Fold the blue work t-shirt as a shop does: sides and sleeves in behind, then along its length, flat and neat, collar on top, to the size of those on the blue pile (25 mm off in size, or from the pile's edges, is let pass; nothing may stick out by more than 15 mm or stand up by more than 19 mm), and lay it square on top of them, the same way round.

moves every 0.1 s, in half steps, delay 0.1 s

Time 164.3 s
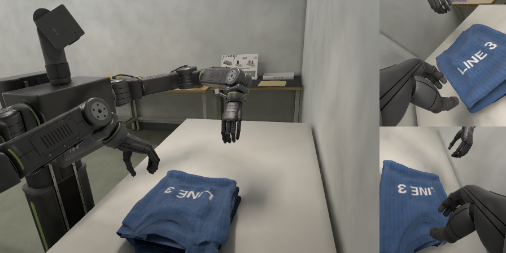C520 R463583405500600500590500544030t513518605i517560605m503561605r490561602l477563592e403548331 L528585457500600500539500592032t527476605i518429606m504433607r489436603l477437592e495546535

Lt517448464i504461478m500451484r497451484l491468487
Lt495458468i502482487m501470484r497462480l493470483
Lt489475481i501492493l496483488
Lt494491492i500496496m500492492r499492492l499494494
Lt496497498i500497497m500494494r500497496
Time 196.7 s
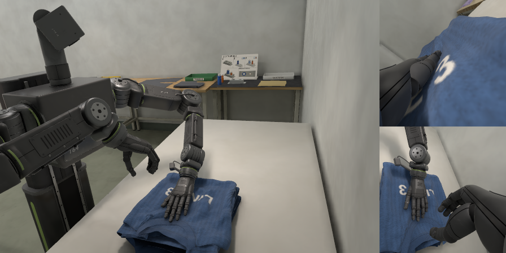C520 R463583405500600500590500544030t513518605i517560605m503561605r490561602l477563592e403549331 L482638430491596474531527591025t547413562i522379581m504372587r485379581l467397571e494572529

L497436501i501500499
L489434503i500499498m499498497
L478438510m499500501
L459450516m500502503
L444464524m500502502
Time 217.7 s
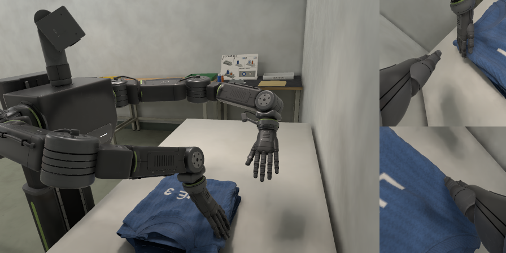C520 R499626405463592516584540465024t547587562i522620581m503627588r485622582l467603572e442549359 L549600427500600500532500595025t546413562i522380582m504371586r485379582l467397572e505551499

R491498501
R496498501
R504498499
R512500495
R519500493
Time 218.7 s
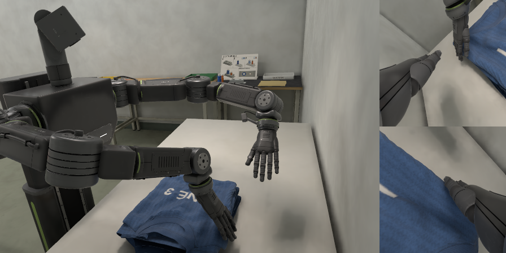C520 R504627402462591516584541465024t547587562i522620581m503627588r485622582l467603572e443550361 L549600427500600500532500595025t546413562i522380582m504371586r485379582l467397572e505551499

R517498461
R509498459
R501500456
R497500457500500500500
R492498460
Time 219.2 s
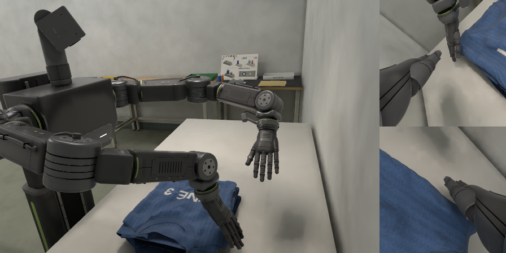C520 R507627395462591516584541465024t547587562i522620581m503627588r485622582l467603572e442551360 L549600427500600500532500595025t546413562i522380582m504371586r485379582l467397572e505551499

R489498461
R486498464
R483498467
R483498469
R483498476
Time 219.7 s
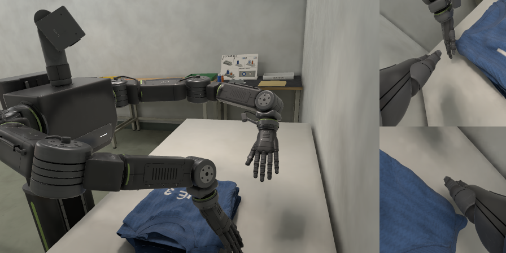C520 R505627388462591516584541465024t547587562i522620581m503627588r485622582l467603572e439551355 L549600427500600500532500595025t546413562i522380582m504371586r485379582l467397572e505551499

R487498483
hold
R495500496
hold
hold
R496498501
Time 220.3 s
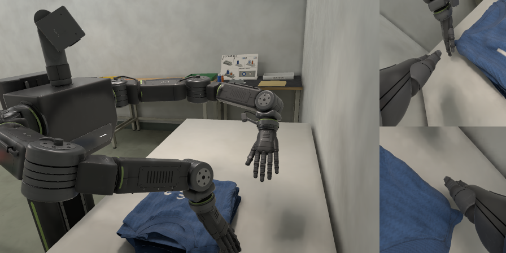C520 R503627386462591516584541465024t547587562i522620581m503628588r485622582l467603572e437550353 L549600427500600500532500595025t546413562i522380582m504371586r485379582l467397572e505551499

R491498503
R486496504
R484498505
R481496507
R480498508m500501498
R478496510
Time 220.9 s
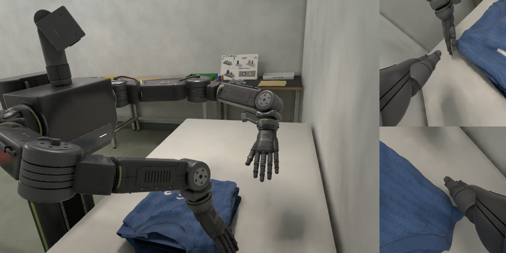C520 R501626386462591516584541465024t547587562i522620581m503628587r485622582l467603572e436550352 L548600427500600500532500595025t546413562i522380582m504371586r485379582l467397572e505551499

R475496511m500502497
R474496510m500502497
R474496510
R474496510
R474496510
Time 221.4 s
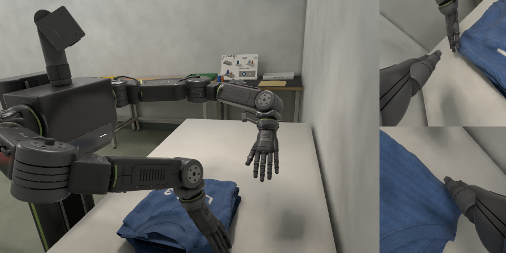C520 R497626388462591515584541465024t547587562i522620581m503626589r485622582l467603572e434549350 L548600427500600500532500595025t546413562i522380581m504371586r485379582l467397572e505551499

R475496511
R476498509
R479498508
R480498508
R483496507
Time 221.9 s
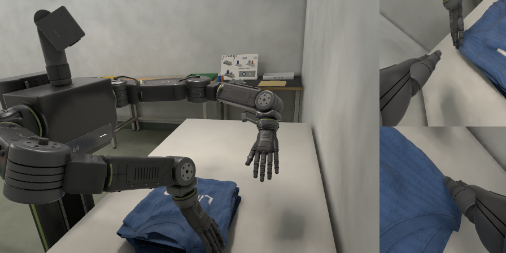C520 R492626390462591515584541465024t547587562i522620581m503626589r485622582l467603572e432548348 L548600427500600500532500595025t546413562i522380582m504371586r485379582l467397572e505551499

R486496506
hold
hold
R496500501
hold
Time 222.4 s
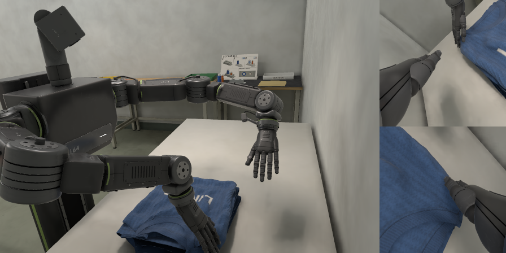C520 R490625391462591516584541465024t547587562i522620581m503626589r485622582l467603572e432547348 L548600427500600500532500595025t546413562i522380582m504371586r485379582l467397572e505551499

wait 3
R505498497
R513498494
R522498490
R528498490
R532498493501500498500
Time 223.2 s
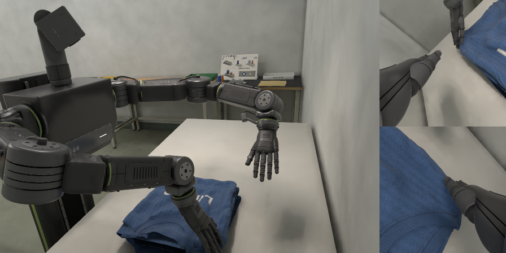C520 R493625390462591516584541465024t547587562i522620581m503627589r485622582l467603572e432548348 L548600427500600500532500595025t546413562i522380581m504371586r485379582l467397572e505551499

R534498498
R535498503
R537498510
R536498518
R536498524
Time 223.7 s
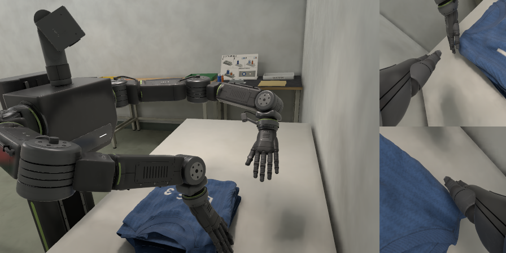C520 R500625390462591516584541465024t547587562i522620581m503627589r485622582l467603572e436549352 L548600427500600500532500595025t546413562i522380582m504371586r485379582l467397572e505551499

R533498529
R529498534
R524500537
R518500535
R514500534
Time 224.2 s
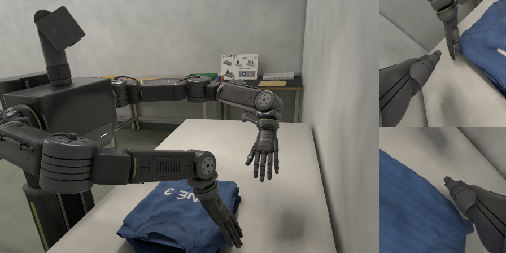C520 R506625396462591516584541465024t547587562i522620581m503627589r485622582l467603572e441551358 L549600427500600500532500595025t546413562i522380582m504371586r485379582l467397572e505551499

R510500533
R507500532
R503500528
R500498519
hold
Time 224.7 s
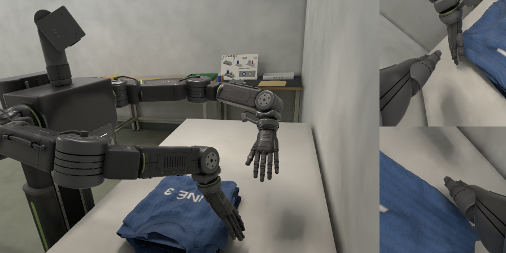C520 R509625403462591516584541465024t547587562i522620581m503627588r485622582l467603572e444552363 L549600427500600500532500595025t546413562i522380582m504371586r485379582l467397572e505551499

hold
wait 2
R494498500
R491498501
R487498502
R484498503
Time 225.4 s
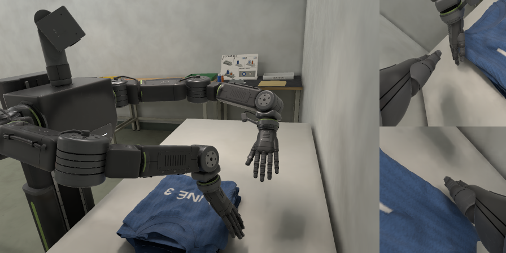C520 R508625404463591516584541465024t547587562i522620581m503627588r485622582l467603572e445551364 L549600427500600500532500595025t546413562i522380582m504371586r485379582l467397572e505551499

R480498504
R478498503m500502497
R475498505
R475498505
R473498504
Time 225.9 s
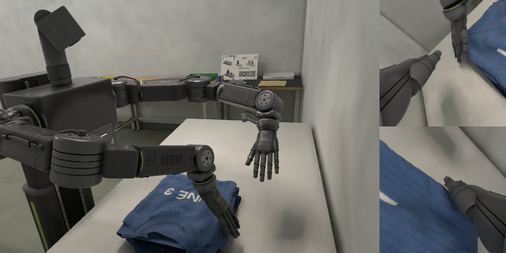C520 R505625404463591516585540465024t547587562i522620581m503627588r485622582l467603572e444551362 L549600427500600500532500595025t546413562i522380582m504371586r485379582l467397572e505551499

R473498504
R473498506
R473498506
R475496505
R477496505
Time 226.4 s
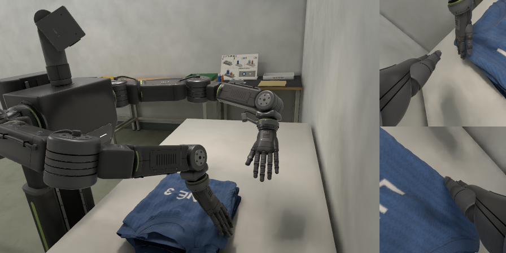C520 R501625405463591516585540465024t547587562i522620581m503627589r485622582l467603572e442550360 L549600427500600500532500595025t546413562i522380581m504371586r485379582l467397572e505551499

R480496504
R480498504
R482498503
R484500503
hold
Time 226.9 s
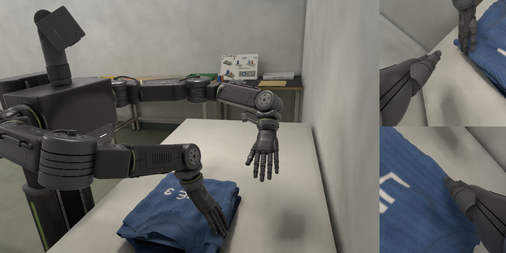C520 R497625406463591516585540465024t547587562i522620581m503627588r485622582l467603572e441549358 L549600427500600500532500595025t546413562i522380581m504371586r485379582l467397572e505551499

hold
R496498501
R496498499
hold
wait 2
R508498496
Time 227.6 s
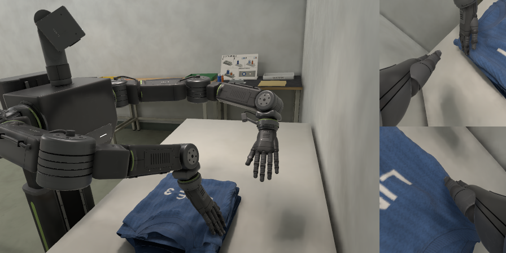C520 R496625407463591516585541465024t547587562i522620581m503627588r485622582l467603572e441549358 L549600427500600500532500595025t546413562i522380582m504371586r485379582l467397572e505551499

R517498493
R528498490
R533496490
R535490488
R533480490
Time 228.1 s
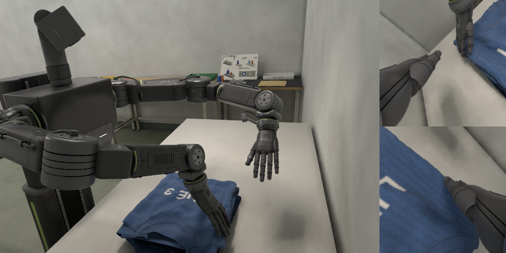C520 R501624405462591516584541465024t547587562i522620581m503627588r485622582l467603572e442549360 L549600427500600500532500595025t546413562i522380582m504371586r485379582l467397572e505551499

R528466492
R524454497
R515444505
R508440513
R502438520
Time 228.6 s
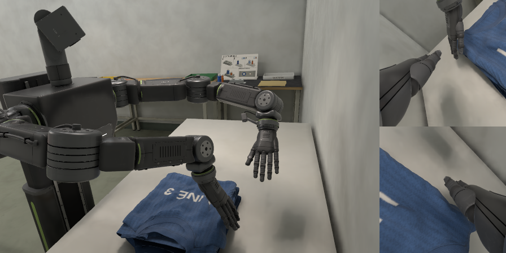C520 R506616405463591516584541465024t547587562i522620581m503627588r485622582l467603572e443546362 L549600427500600500532500595025t546413562i522380581m504371586r485379582l467397572e505551499

R496438526
R491440529e507454517
R488446530e505448518
R484452529e505450518
R481458532
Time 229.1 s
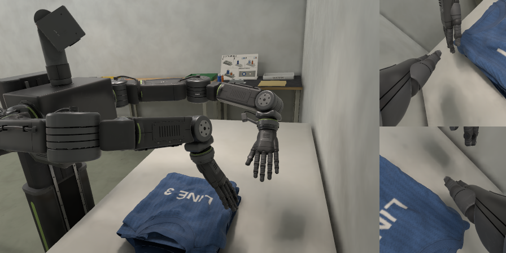C520 R505606410463591516585540465024t547587562i522620581m503627588r485622582l467603572e444539363 L549600427500600500532500595025t546413562i522380581m504371586r485379582l467397572e505551499

R477464533
R473468533e501466515
R471472533e501462517
R471478533e501464517
R471482531
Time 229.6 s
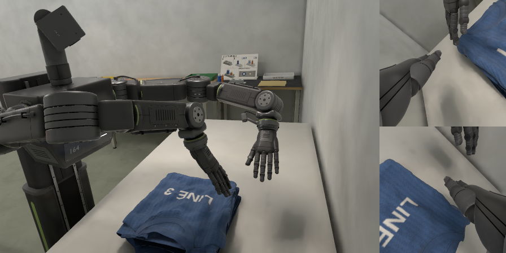C520 R501600416463591516585540465024t547587562i522620581m503627588r485622582l467603572e444531366 L549600427500600500532500595025t546413562i522380582m504371586r485379582l467397572e505551499

R474486527
R481492519
hold
hold
hold
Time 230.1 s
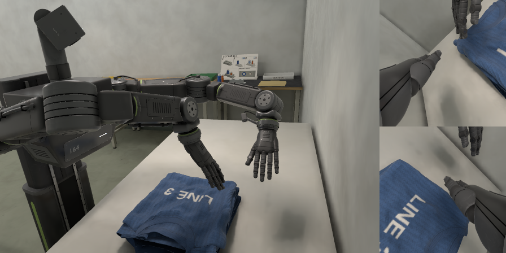C520 R498598421463591516585540465024t547587562i522620581m503627588r485622582l467603572e444528368 L549600427500600500532500595025t546413562i522380582m504371586r485379582l467397572e505551499

R496498499
hold
R494498500
R486498504m500502497
R475498511
R463498517
R452498525
R443498528m500502497
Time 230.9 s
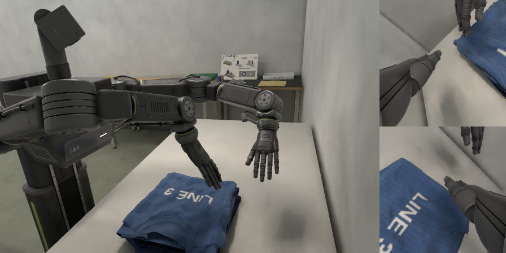C520 R494598422463591516585540465024t547587562i522620581m503627588r485622582l467603572e443526367 L549600427500600500532500595025t546413562i522380582m504371586r485379582l467397572e505551499

R438498530
R435498532
R440498531
R445498527
R456498519
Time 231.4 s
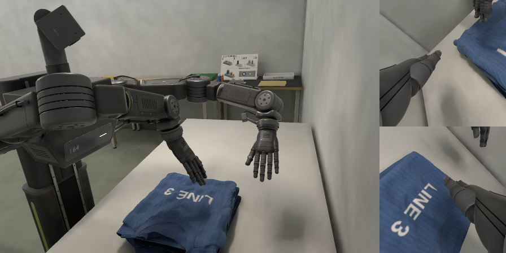C520 R484597428463592516585540465024t547587562i522620581m503627588r485622582l467603572e442524367 L549600427500600500532500595025t546413562i522380582m504371586r485379582l467397572e505551499

R471498512
R484498505
hold
hold
hold
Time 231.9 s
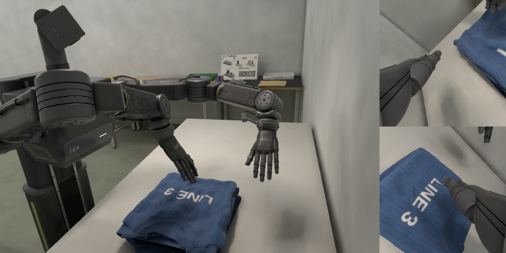C520 R479597431463591516585541465024t547587562i522620581m503627588r485622582l467603572e442523367 L549600427500600500532500595025t546413562i522380582m504371586r485379582l467397572e505551499

R485500495
R472500489
R456500481
R442498477e475484473
R431498474e469474473
R426498470e463458478
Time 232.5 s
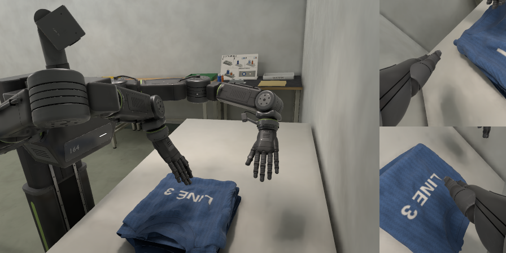C520 R472597428463592516585540465024t547587562i522620581m503627588r485622582l467603572e438521364 L549600427500600500532500595025t546413562i522380582m504371586r485379582l467397572e505551499

R424498469e461460477
R428500470
R436500475
R448500479
R464498486
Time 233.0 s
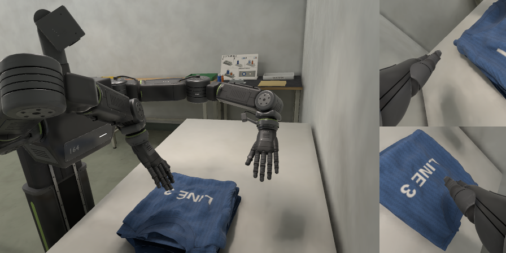C520 R460598423463592516585540465024t547587562i522620581m503627588r485622582l467603572e432515360 L548600427500600500532500595025t546413562i522380582m504371586r485379582l467397572e505551499

hold
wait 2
R498500499
hold
R496500499499500502500
R490498499503500509500
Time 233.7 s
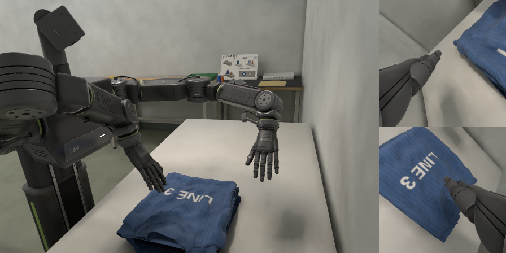C520 R456597421463591516584541465024t547587562i522620581m503627588r485622582l467603572e430515358 L548600427500600500532500595025t546413562i522380582m504371586r485379582l467397572e505551499

R482498496507500517500
R475498494509500524500
R469500492510500526500
R465500491512500527500
R459500491512500529500
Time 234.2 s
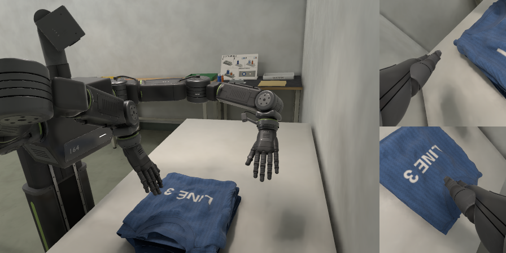C520 R453597421453586519580551467024t547587562i522620581m503627588r485622582l467603572e429517355 L549600427500600500532500595025t546413562i522380581m504371586r485379582l467397572e505551499

R455500490512500529500
R451500490512500529500
R449500490512500529500
R445502489512500529500e481520475
R439504489510500528500
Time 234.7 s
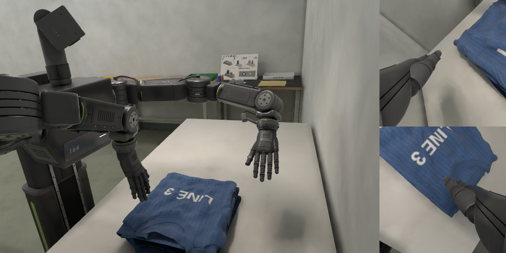C520 R444597419438574526568567472024t547587562i522620581m503627588r485622582l467603572e426522349 L548600427500600500532500595025t546413562i522380582m504371586r485379582l467397572e505551499

R435508487510500528500
R430510488512500529500
R433514487512500529500
R443518488512500529500
R455520490510500526500
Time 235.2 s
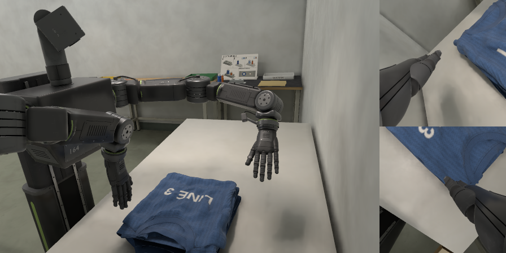C520 R431598417425558531554581477024t547587562i522620581m503627588r485622582l467603572e422526344 L548600427500600500532500595025t546413562i522380581m504371586r485379582l467397572e505551499

R472524495508500520500
R486526498
R494534500
R498538499
R498542499e513520504
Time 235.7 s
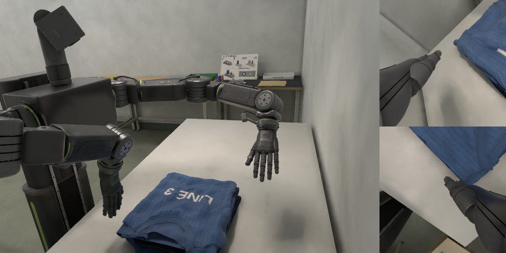C520 R425603416418547534543588482024t547587562i522620581m503628588r485622582l467603572e421534341 L548600427500600500532500595025t546413562i522380581m504371586r485379582l467397572e505551499

R498544499m500501498
R500542500
R500538500m500502497
R500526500m500502497
hold
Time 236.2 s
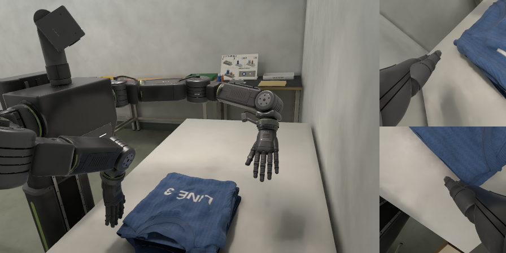C520 R426611416418546534543589482024t547587562i522620581m503627589r485622582l467603572e424538342 L548600427500600500532500595025t546413562i522380582m504371586r485379582l467397572e505551499

R498506499
hold
hold
hold
R501498498
R505498497
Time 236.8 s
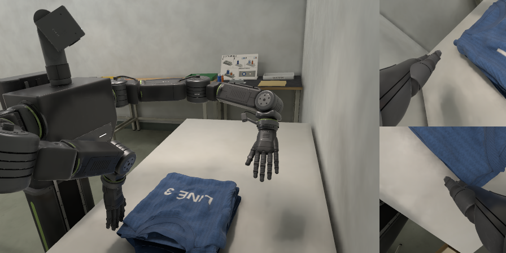C520 R426613416418547534543588482024t547587562i522620581m503626589r485622582l467603572e424538342 L548600427500600500532500595025t546413562i522380581m504371586r485379582l467397572e505551499

R509498497
R512500495
R512500495
R514500494
R517500493
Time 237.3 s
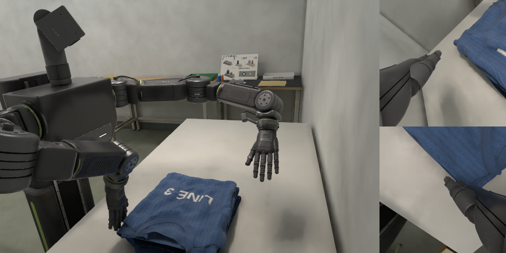C520 R428613415418547534543588482024t547587562i522620581m503626589r485622582l467603572e424539342 L548600427500600500532500595025t546413562i522380582m504371586r485379582l467397572e505551499

R519500493
R519500493
R519498493
R517498493
R514498494
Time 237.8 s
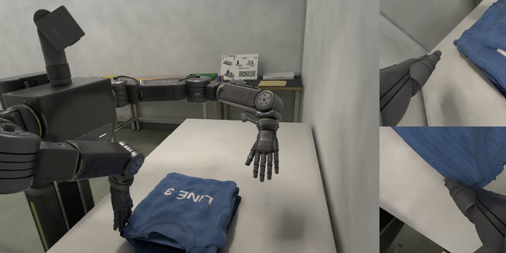C520 R432613413418547534543588482024t547587562i522620581m503626589r485622582l467603572e424539342 L548600427500600500532500595025t546413562i522380582m504371586r485379582l467397572e505551499

R513500494
R510500495
hold
hold
hold
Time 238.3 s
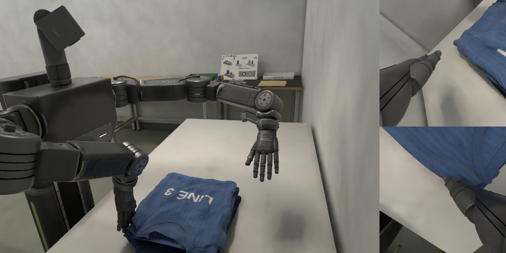C520 R435613413418547534543588482024t547587562i522620581m503626589r485622582l467603572e424539342 L548600427500600500532500595025t546413562i522380582m504371586r485379582l467397572e505551499

hold
R491500503
R482500505
R474500508
R471500512e500494500
R471500518
R475498526
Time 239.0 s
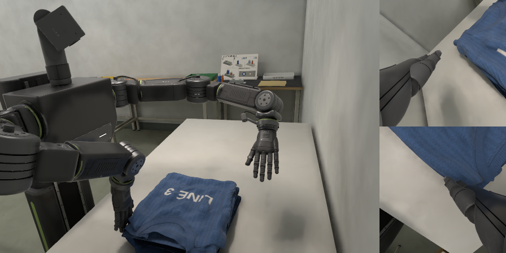C520 R432613414418547534543588482024t547587562i522620581m503627589r485622582l467603572e424539342 L548600427500600500532500595025t546413562i522380582m504371586r485379582l467397572e505551499

R481500534500502500500
R489500541
R496500545
R500498546
R505498544
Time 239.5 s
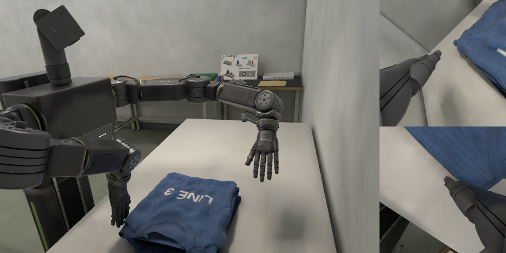C520 R429613421419547535543588481024t547587562i522620581m503627589r485622582l467603572e429539346 L548600427500600500532500595025t546413562i522380582m504371586r485379582l467397572e505551499

R507500542
R511500539
R512500535
R511500531
R511498525
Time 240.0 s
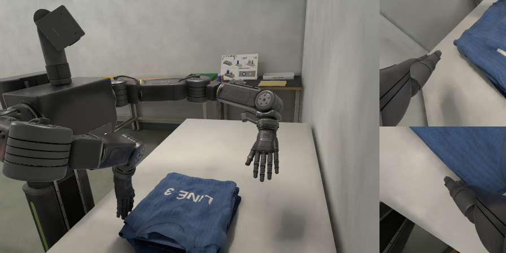C520 R431613428419547534543588481024t547587562i522620581m503627588r485622582l467603572e434540351 L548600427500600500532500595025t546413562i522380582m504371586r485379582l467397572e505551499

R507498517
hold
hold
hold
R498500499
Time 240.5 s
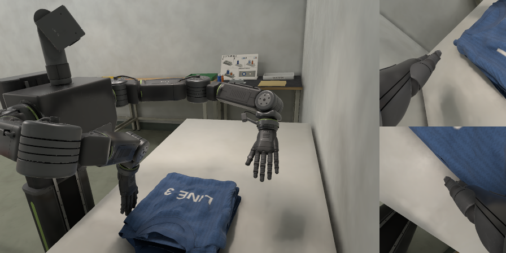C520 R432613431419547535543588481024t547587562i522620581m503627588r485622582l467603572e437541354 L548600427500600500532500595025t546413562i522380581m504371586r485379582l467397572e505551499

Rm500502497
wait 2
R501500498
R503500497e500492500
R508500494e501494504
R511498493e499494502
R515498492e499500502
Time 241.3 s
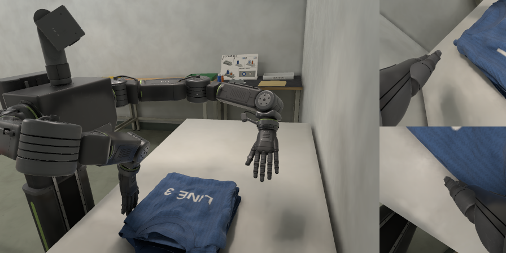C520 R433613431419547535543588481024t547587562i522620581m503627589r485622582l467603572e437540354 L548600427500600500532500595025t546413562i522380582m504371586r485379582l467397572e505551499

R515498492e497502495
R517498493
R518500491
R520500492
R518500491
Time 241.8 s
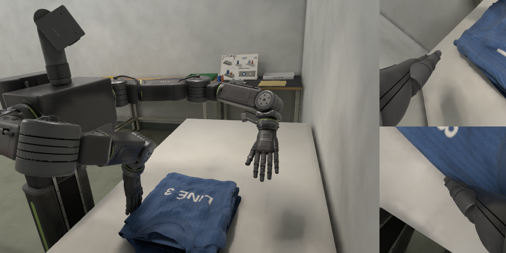C520 R437613429419547535543588481024t547587562i522620581m503627589r485622582l467603572e437540354 L548600427500600500532500595025t546413562i522380581m504371586r485379582l467397572e505551499

R518500491
R515500492
R513498494499498497500
R510498495
hold
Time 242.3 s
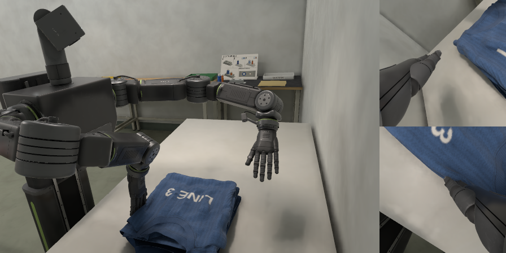C520 R441613428419547534543588482024t547587562i522620581m503626589r486622582l467603572e437541353 L548600427500600500532500595025t546413562i522380581m504371586r485379582l467397572e505551499

R503500499500500500500m500503496
Rm501504495
Rm501504494
Rm501504494
Rm500504493
Rm500504493
Rm500503493
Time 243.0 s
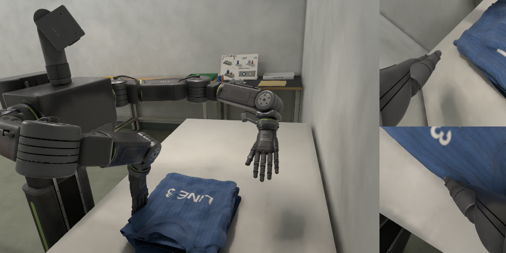C520 R441613428419547534543588481024t547587562i522620581m504628587r486622582l467603572e437541354 L548600427500600500532500595025t546413562i522380582m504371586r485379582l467397572e505551499

Rm500504492
Rm500504492
Rm500502496
hold
Rm499499500
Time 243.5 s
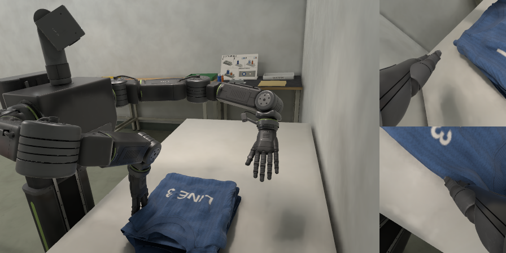C520 R441613428419547534543588481025t547587562i522620581m503630581r486622582l467603572e437541354 L548600427500600500532500595025t546413562i522380581m504371586r485379582l467397572e505551499

Rm499500500
R494498500
R487498502m500500501
R477500505m500500502
R470500507m500500502
R468500509m500499502
R467498510m500499503
